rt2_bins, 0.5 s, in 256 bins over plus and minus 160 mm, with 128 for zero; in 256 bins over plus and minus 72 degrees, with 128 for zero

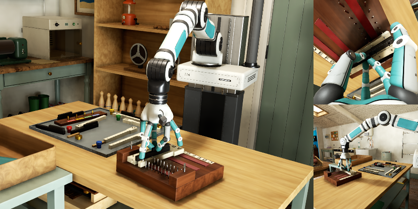R 758 100 891, 2 1 -100, -29 -96 -2, 7, tips 0 -11 145, 89 -29 145, 6 9 145, -7 9 145, -89 -29 145. Base. Camera 1815 628 1358, -86 -43 -26, -46 89 5

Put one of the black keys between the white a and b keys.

0 128 128 119 128 128 128 237 128 128 128 128 128 128 128 128 128 128 128 128 128 128 128 128 128 128
